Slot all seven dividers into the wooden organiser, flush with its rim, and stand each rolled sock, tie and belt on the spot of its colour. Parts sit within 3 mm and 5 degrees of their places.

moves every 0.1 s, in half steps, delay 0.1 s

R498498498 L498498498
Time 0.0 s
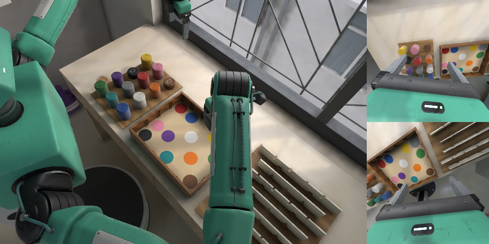C559 R527660335500600500545500411110e515619243 L498658452500600500544500410110e408617474

B499496503
B498486511
B497472522
B496459532
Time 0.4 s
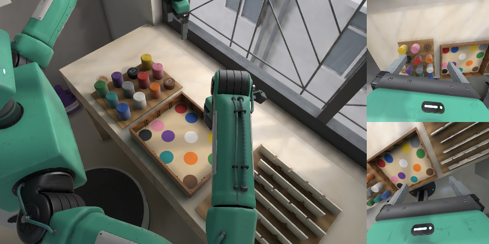C559 R528660336500600500547500412110e517619243 L496659452500600500546500411110e406617472

B494449539
R501500494 B494443544
B494440547
B494440547
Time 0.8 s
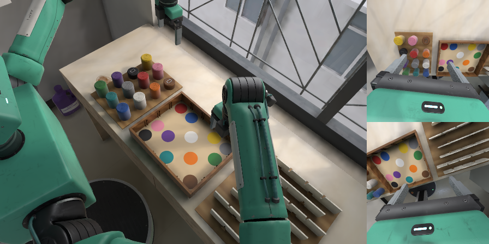C559 R535660331500600500558500418110e533619239 L488658442500600500557500418110e397617454

B494445543
B495453537
B496462530
B497475519
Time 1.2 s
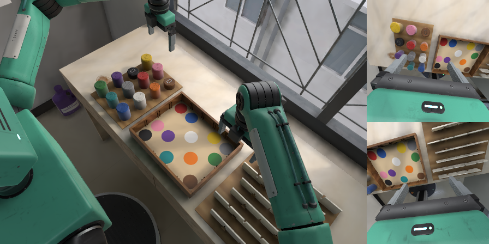C559 R542660328500600501567500426110e552619237 L482658433500600500567501425110e389617433

B498490508
hold
hold
hold
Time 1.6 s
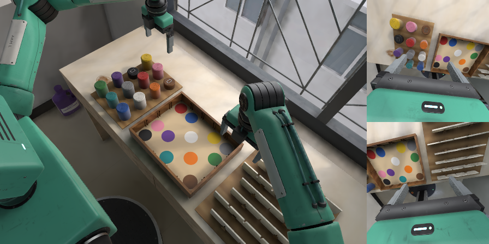C559 R542660328500600500569500428110e557618237 L480658431500600500568500427110e387617427

hold
hold
hold
hold
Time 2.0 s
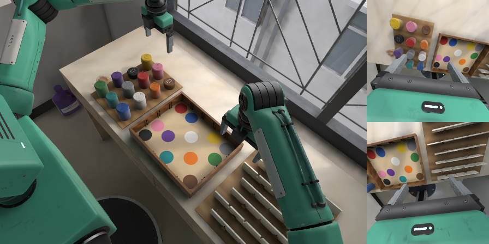C559 R543660328500600500569500428110e557619237 L480658431500600500568500427110e388617427

hold
hold
R501504492500494500497 L488498498500504500500
R504512483500488500490 L473498498500512500500
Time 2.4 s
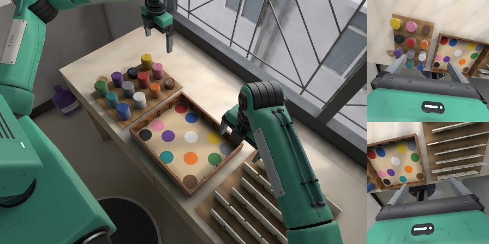C559 R543660328500600500569500428109e557619237 L480658431500600500568500427110e388617427

R509522475500478500500 L453498498500522500500
R513530466500470500493 L435498499500530500500
R515534462500466500500 L427500498500534500500
R515534462500464500493 L427500498500536500500
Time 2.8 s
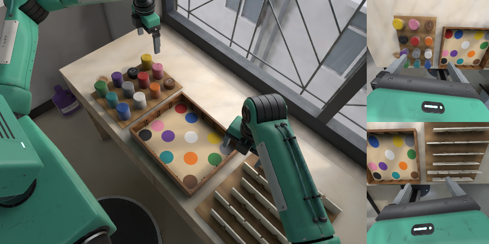C559 R545666322500600500581500442093e558623232 L469658431500600500554500416110e379619428

R515534462500464500500 L427500500500536500500
R515532462500466500493 L429500500500536500500e437514497
R515532464500464500500 L427500498500538500500
R515532464500464500494e497520466 L427498498500536500500
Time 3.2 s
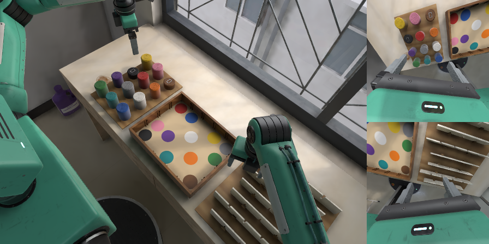C559 R549673314500600500594500466079e559630223 L454659432500600501528500404110e364623428

R515532464500464500500 L433498499500532500500
R513530464500464498493 L441500498500528500500
R513532464500464500500 L451500497498524502500
R515532466500466500493 L461498497498518502500
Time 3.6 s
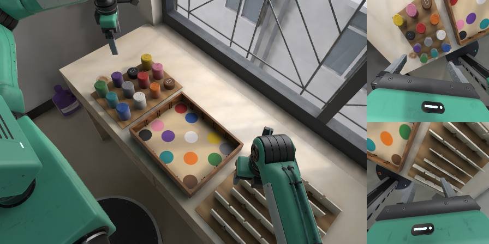C559 R552680307500600500600500493066e558635215 L440659432501600501505500400110e350628427

R517532463500466500500 L473498498500512500500
R515530464500464500494 L484500498500506500500
R513532464500464500500 L492500499
R513532464500464500493
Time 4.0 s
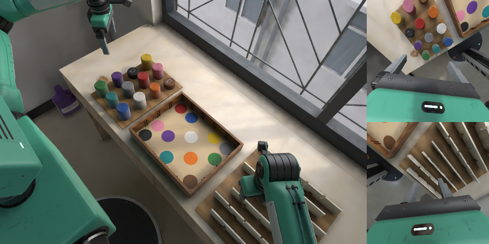C559 R556688299500600500598500520053e556640207 L435659432500600500497500400110e345630426

R515532464500464500500 L498498498500500500500
R515532464500464500493
R515534464500464498500
R515534462500466498493
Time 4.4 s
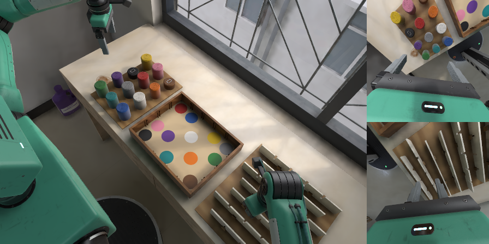C559 R559695291500600500589500546039e553644199 L435659432500600500497500400110e345630426

R515534462500468500500
R513530466500470500500
R511530474500478500500
R506528483500486500500e495504491
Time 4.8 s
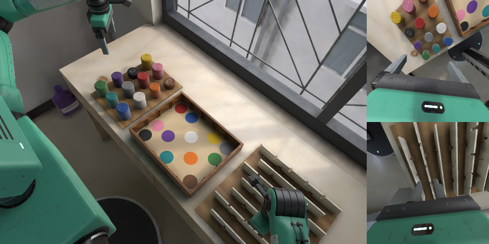C559 R562703284500600500576500565032e549648192 L435659432500600500497500400110e345630426

R503522492500492500500e497498496
R499516496500498500497
hold
hold
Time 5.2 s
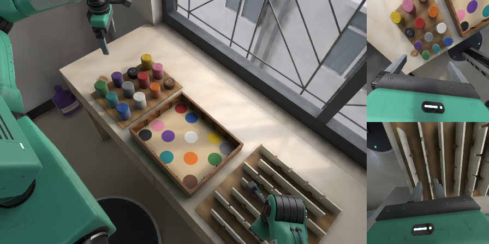C559 R563708282500600500573500569029e548649190 L435659432500600500497500400110e345630426

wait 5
R498498498 L498498498
hold
hold
R498506498 L498498498
R498520498
R500538500
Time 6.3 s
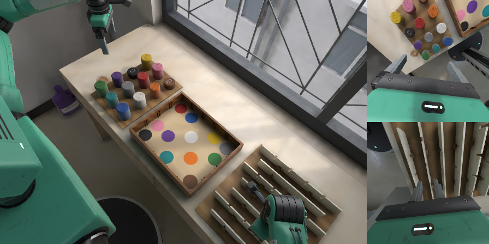C559 R563708282500600500573500569029e548649190 L435659432500600500497500400110e345630426

R502550500502498498500
R500554500
R500550498
R500544498
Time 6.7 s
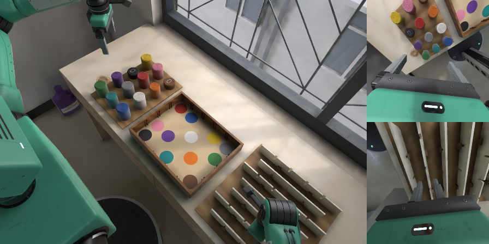C559 R563718282500600500572499569029e549651191 L435659432500600500497500400110e345630426

R498538498
R498528500
R500516500
R498506498
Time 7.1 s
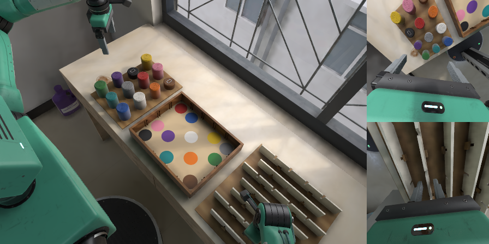C559 R563727282500600500572499569029e549653192 L435659432500600500497500400110e345630426

R498500498
hold
R500498500500500500471
hold
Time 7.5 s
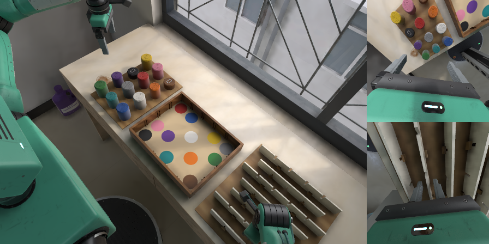C559 R563728282500600501572499569029e549653192 L435659432500600500497500400110e345630426

hold
hold
R498496498
R498484498
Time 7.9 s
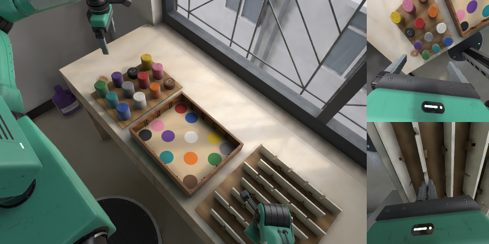C559 R564728282500600500572499569004e550653192 L435659432500600500497500400110e345630426

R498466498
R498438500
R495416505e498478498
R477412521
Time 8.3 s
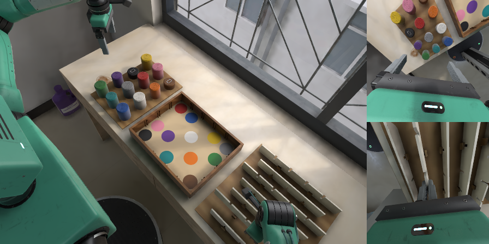C559 R563718283500600501572499569004e549652191 L435659432500600500497500400110e345630426

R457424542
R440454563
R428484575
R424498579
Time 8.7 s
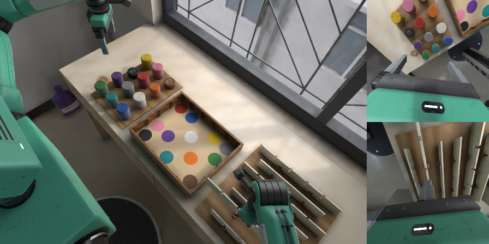C559 R553705293501600500572499569000e552647198 L435659432500600500497500400110e345630426

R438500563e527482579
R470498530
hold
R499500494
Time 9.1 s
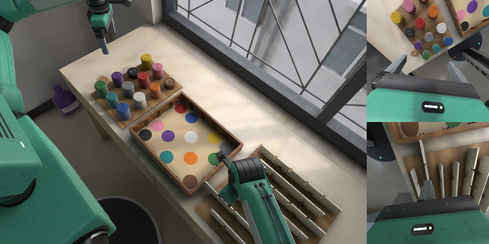C559 R543705304501600500572499569000e558644212 L435659432500600500497500400110e345630426

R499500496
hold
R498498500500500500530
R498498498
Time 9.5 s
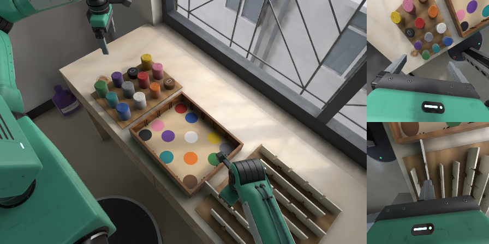C559 R544706304500600500572499569000e558644212 L435659432500600500497500400110e345630426

hold
hold
hold
R505502491
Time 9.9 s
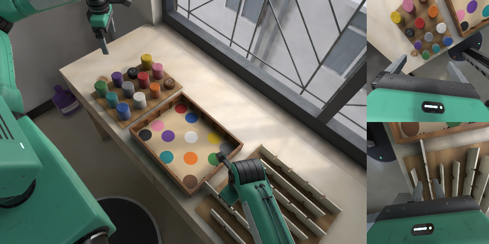C559 R543706304500600500572499569030e558644212 L435659432500600500497500400110e345630426

R516506482
R529514466
R543520449
R545528447
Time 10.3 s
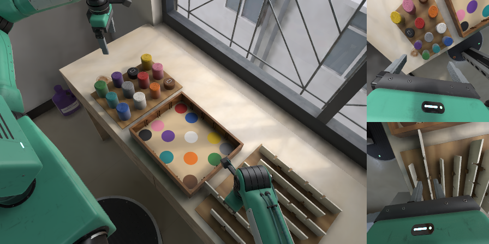C559 R548708299500600500572500569030e557645207 L435659432500600500497500400110e345630426

R535536459
R519546477500502500500
R507552491
R500554498500500500500
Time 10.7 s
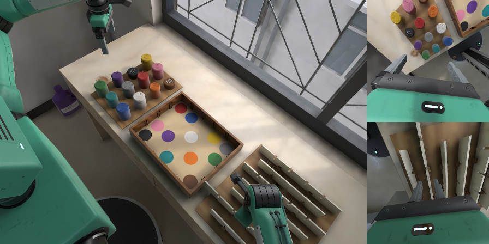C559 R555717291500600501573500569030e553649199 L435659432500600500497500400110e345630426

R498552498e505508507
R498540498e505506507
R498526498e503504508
R498514498e503504504
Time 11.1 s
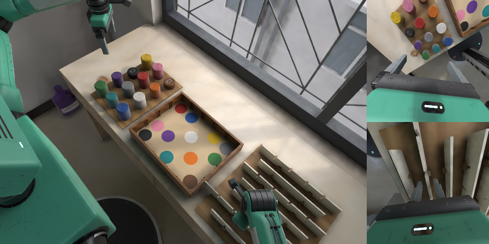C559 R555727291500600500573500569030e554652200 L435659432500600500497500400110e345630426

Re501498504
hold
R498498500500500500470
hold
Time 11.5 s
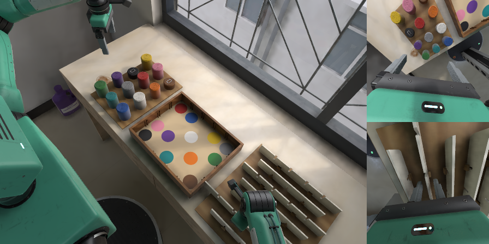C559 R555729291500600500573500569030e554652200 L435659432500600500497500400110e345630426

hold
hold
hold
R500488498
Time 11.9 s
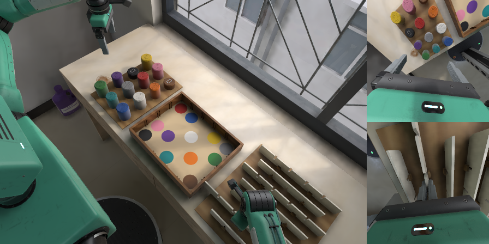C559 R555729291500600500573500569004e554652201 L435659432500600500497500400110e345630426

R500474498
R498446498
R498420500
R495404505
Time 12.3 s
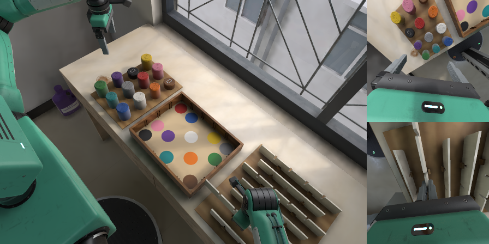C559 R555720291500600501573500569005e553651199 L435659432500600500497500400110e345630426

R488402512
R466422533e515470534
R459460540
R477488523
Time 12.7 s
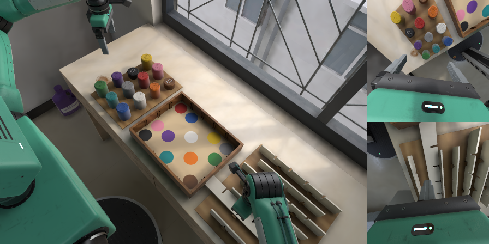C559 R550702296500600501572499569000e554645202 L435659432500600500497500400110e345630426

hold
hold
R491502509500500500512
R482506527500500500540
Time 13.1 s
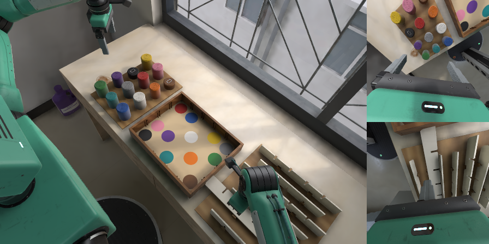C559 R549702298500600500573500569000e556644205 L435659432500600500497500400110e345630426

R471512551500500500540
R461516568500500500540
R459524570502500500528
R466532557e515502575
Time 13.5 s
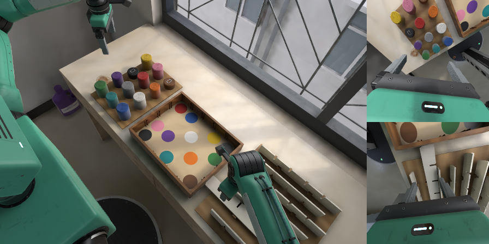C559 R542705311500600500572500569067e560644217 L435659432500600500497500400110e345630426

R477538536e509506551
R488540516e506510525
R494532503e502514516 L499498496
R500518498
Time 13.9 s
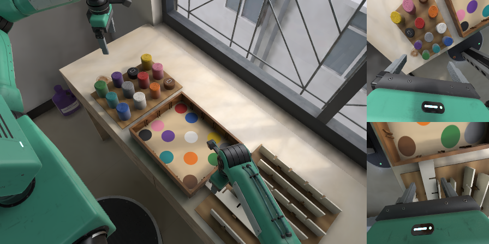C559 R538714318500600501573500569068e562645228 L435659432500600500497500400110e345630426

hold
R500500498
hold
hold
R500512498
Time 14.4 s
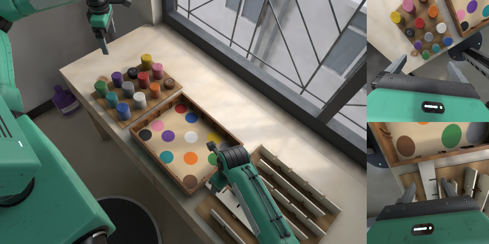C559 R538715318500600501573500569068e562646228 L434659432500600500497500400110e345630426

R500526498
R502540498
R502546498500500498500
R500542498
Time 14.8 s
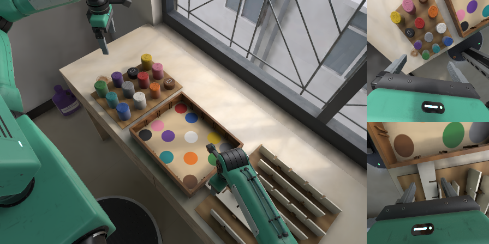C559 R538721318500600501573500569068e563649229 L435659432500600500497500400110e345630426

R500536498
R500532498
R498530498
R498522498
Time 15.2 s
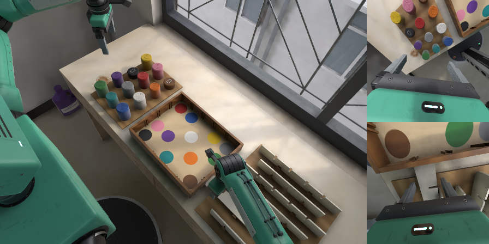C559 R538729318501600501573499569068e563653230 L435659432500600500497500400110e345630426

R500514498
hold
hold
R500498498500500500460
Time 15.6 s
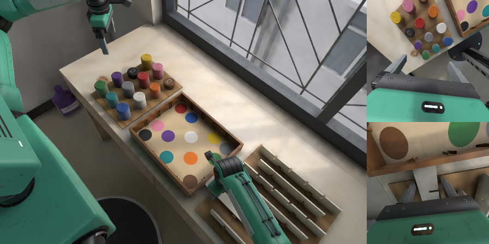C559 R538733318501600501573499569068e563654231 L435659432500600500497500400110e345630426

R498498498500500500460
R498498498500500500460
R500498498500500500490
R500498498500500500490
R500498498500500500490
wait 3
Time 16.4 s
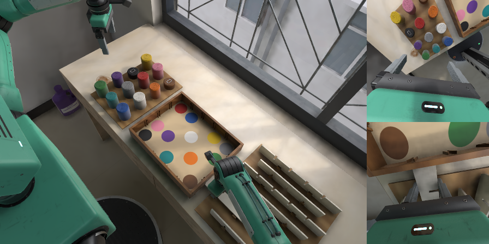C559 R538733318500600501573499569049e563654231 L435659432500600500497500400110e345630426

hold
R499490496e500492502
R497482494e501486496
R497474492
R499468492
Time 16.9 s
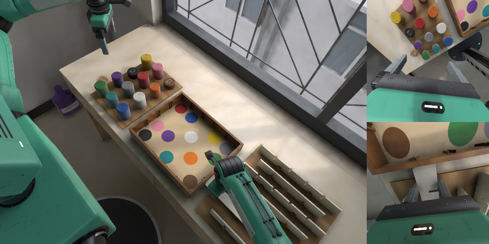C559 R538731317500600501573499569049e563653230 L435659432500600500497500400110e345630426

R499458494
R499452496
R500454498
R500462498
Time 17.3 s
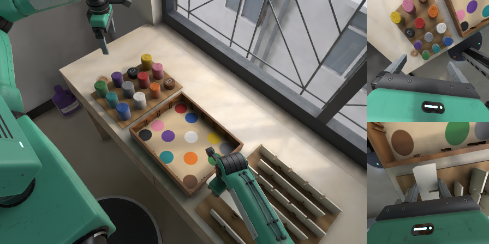C559 R538722316500600501573499569049e562650228 L435659432500600500497500400110e345630426

R498474498
R500482498
hold
hold
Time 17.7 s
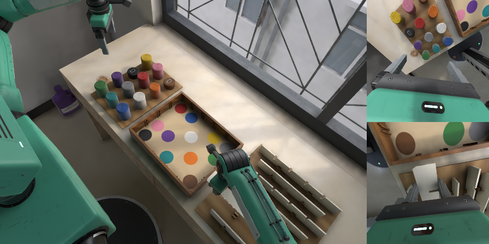C559 R538717316500600501573499569049e562648227 L435659432500600500497500400110e345630426

hold
hold
R498488498502494500500
R498476500506488499500
R494460503512480498500
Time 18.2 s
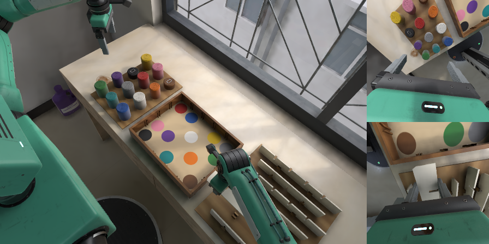C559 R538715316500600502570498571049e562647226 L435659432500600500497500400110e345630426

R491448507516474500500e495480477
R480446513518470499500
R466454517518468499500 L500498498500500500497
R456466520520468499500 L507500491498498498500
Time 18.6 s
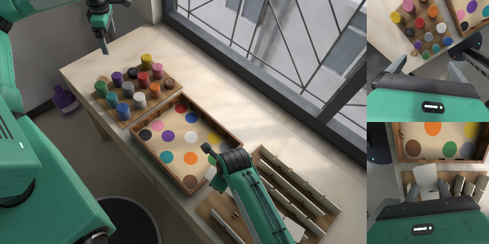C559 R535705319499599514555489583049e561644222 L435659432500600500497500400110e345630426

R451476525520468499500 L517502479494494497490
R449484523518468499500 L535504461489488495500
R447484524518466499500 L553504446483482494488
R449486523520468501500 L564506435479480493500e542488510
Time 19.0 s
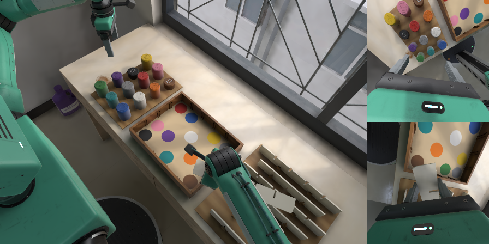C559 R524700324495596527532476592049e561644222 L440660426503600494503493400087e347630427

R449486523520468501500 L567506430477478491489e538488509
R448484521520468499500 L569506428476476489500
R446484522518468499500 L569506428474474489489
R447484524518468499500 L567506430474474489500
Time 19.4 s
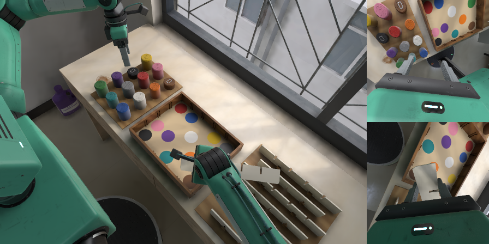C559 R513697330486591539509462592049e562645224 L455662411511597478519476405065e356628429

R447484524520468499500e503502520 L567506432474476489489e535500507
R446482522520468499500e503500522 L567506432474476489500
R448482521520468499500e505506520 L567504432476476487489
R446484522520468499500e505510523 L569506432476474487500
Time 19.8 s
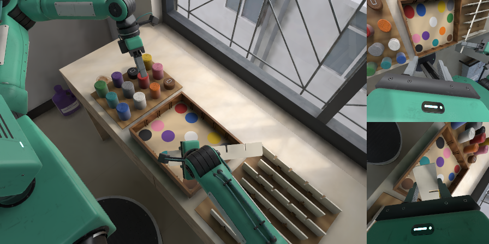C559 R502694335476585547487450585049e562646229 L470663396523590463534457416043e364628430

R445484522518466499500e506512529 L569508432474474489492
R445482522518468499500e505512534 L566514436476476489500
R445482522520468501500e502508532 L560522441478478489500
R444484520518470501500 L548528453481482491500
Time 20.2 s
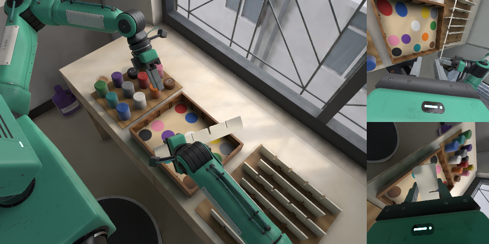C559 R490691340464578551467438571049e563648236 L484666382537580453544440433033e372629431

R446484520518472499500 L539532460483484492500
R454484517516476500500 L530528470487486494500
R465488511512482500500 L521524477491490495500
R477492507508488499500 L512516484495494497500
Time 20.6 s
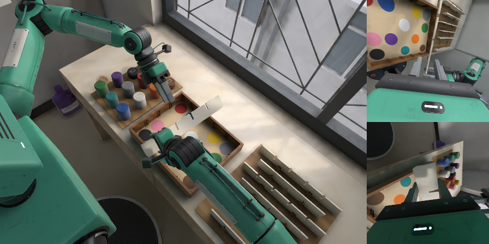C559 R480688345454572552454430555049e564650243 L492673374546572449548431446033e378633432

R486496504504492499500 L507510491496496499500
R492496501502496500500
L500500498
hold
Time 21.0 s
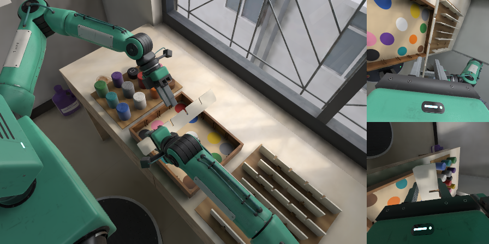C559 R477687346451571551451429551049e564651246 L494675373548571448549429449033e379635432

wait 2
L503506494
L508516487500500498500
L515524480e524502501
L519530475502500498500
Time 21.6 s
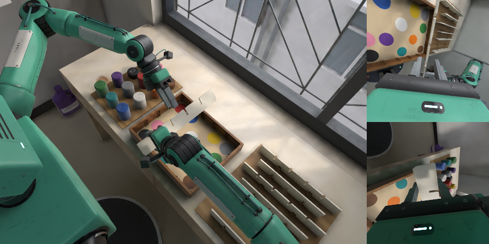C559 R477687346451571551451429551049e564650246 L495677371548570448548429449033e381636432

L521530475
R500500498502500500500 L519528477
L516522482
R498498498 L514520484
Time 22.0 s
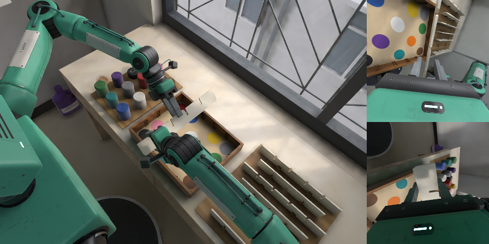C559 R477687346451570551451429551049e564650246 L499683366549570448547429448033e387636432

L510514486
L505508491
L501504496
hold
